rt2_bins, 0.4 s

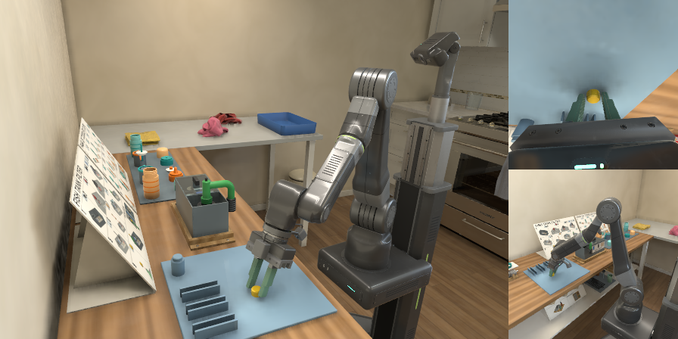R 561 133 26, 40 11 -91, -25 97 0, 31. Base. Camera 908 745 573, -45 -83 -34, -88 47 3

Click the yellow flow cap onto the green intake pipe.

0 128 127 134 128 128 128 254 128 128 128
